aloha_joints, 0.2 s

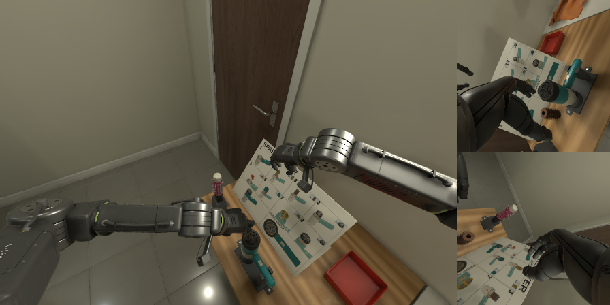R joints 63 56 -65 124 51 -69 14, 502 -160 341, 24 -22 -95, 68 73 0, 22, tips 12 22 105, 20 57 106, 5 56 105, -8 34 55, -18 33 50. L joints 58 36 -91 125 35 -56 12, 373 -16 210, 26 5 -96, -18 98 0, 72, tips 13 3 104, 20 -81 106, 6 -81 105, -8 -34 53, -18 -33 49. Torso joints 885. Base. Camera 137 0 760, 72 1 -69, 1 -100 0
[1.005, 0.620, -1.580, 2.190, 0.603, -0.979, 0.218, 0.89, 0.013, 0.003, 0.104, 0.020, -0.081, 0.106, 0.006, -0.081, 0.105, -0.008, -0.034, 0.053, -0.018, -0.033, 0.049, 1.105, 0.969, -1.143, 2.170, 0.895, -1.201, 0.250, 0.28, 0.012, 0.022, 0.105, 0.020, 0.057, 0.106, 0.005, 0.056, 0.105, -0.008, 0.034, 0.055, -0.018, 0.033, 0.050, 0.885, 0.000, 0.000, 0.000]

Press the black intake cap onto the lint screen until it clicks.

[1.047, 0.762, -1.565, 2.267, 0.693, -0.937, 0.156, 0.88, 0.013, 0.002, 0.105, 0.020, -0.081, 0.106, 0.006, -0.082, 0.105, -0.008, -0.034, 0.055, -0.017, -0.033, 0.049, 1.105, 0.969, -1.143, 2.170, 0.895, -1.202, 0.250, 0.28, 0.012, 0.021, 0.105, 0.020, 0.057, 0.106, 0.005, 0.056, 0.105, -0.008, 0.034, 0.055, -0.018, 0.033, 0.050, 0.885, 0.000, 0.000, 0.000]
